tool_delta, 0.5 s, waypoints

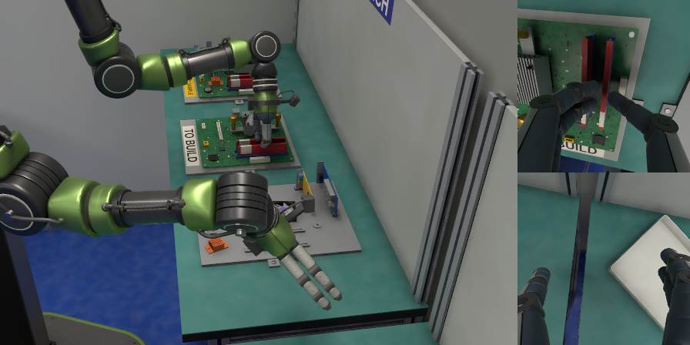R 104 753 763, 61 79 -4, 28 -26 -93, 126, tips 0 -75 146, 12 74 147, -12 74 147. L 29 861 1348, -2 99 15, 15 15 -98, 10, tips 0 13 145, 12 -14 146, -12 -14 147. Base. Camera 920, 1 58 81, 100 -2 0

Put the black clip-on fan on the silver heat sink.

R500500500500500500500 L501507479499500502546t500527501i500474500m500475500 B500500500
